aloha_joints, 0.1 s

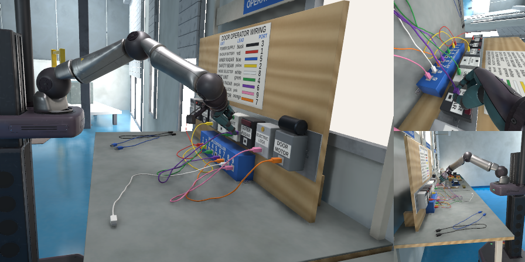R joints 23 65 -43 57 -86 -93 5, 654 -297 194, 72 1 -69, -1 100 0, 3, tips 17 36 124, 16 61 125, 7 45 63, -10 43 56, -22 42 51. Torso joints 720. Base. Camera 228 -1167 392, 32 93 -21, 95 -31 6
[0.401, 1.131, -0.754, 1.002, -1.505, -1.629, 0.079, 0.03, 0.017, 0.036, 0.124, 0.016, 0.061, 0.125, 0.007, 0.045, 0.063, -0.010, 0.043, 0.056, -0.022, 0.042, 0.051, 0.720, 0.000, 0.000, 0.000]

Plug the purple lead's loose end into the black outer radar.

[0.400, 1.135, -0.750, 0.992, -1.492, -1.612, 0.087, 0.00, 0.018, 0.052, 0.118, 0.018, 0.045, 0.120, 0.007, 0.045, 0.062, -0.011, 0.043, 0.055, -0.021, 0.042, 0.051, 0.720, 0.000, 0.000, 0.000]
